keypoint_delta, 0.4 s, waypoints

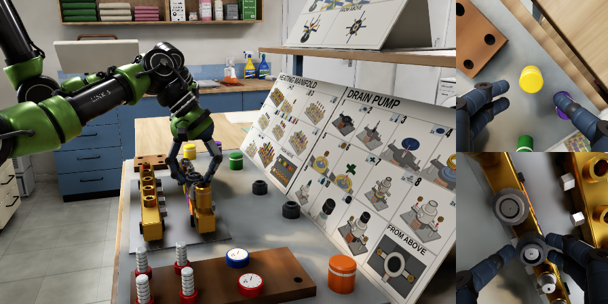R -80 285 743, -1 100 0, -100 -1 6, 36, tips 0 -29 145, 12 24 146, -12 25 146. L -130 269 1116, 0 100 0, 58 0 82, 54, tips 0 36 145, 12 -35 146, -12 -35 146. Base. Camera 377, -1 30 95, 100 2 0

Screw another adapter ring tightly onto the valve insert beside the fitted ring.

R499500500495499521512500479t500500500i500496500m500495500 L500500500503500504498500497t500500500i500500500m500500500 B500500500
